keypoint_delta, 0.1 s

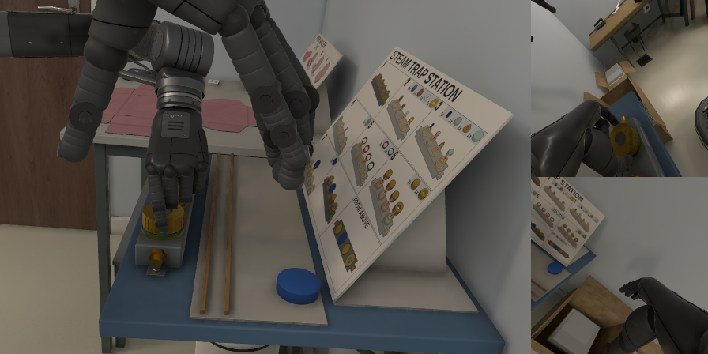R -37 104 261, 0 100 0, 99 0 12, 96, tips 15 -12 123, 21 106 124, 4 106 125, -13 107 122, -28 104 102. L -101 325 572, 1 100 1, -11 -1 99, 31, tips 13 -16 124, 14 -78 125, 6 -45 63, -11 -42 56, -22 -42 51. Base. Camera 386, 5 41 91, 99 -11 0

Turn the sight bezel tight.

R500500500500500499500499499 L499500499515500483478500516t502482497i503519497m500500500r500500500l501500500 B500500500
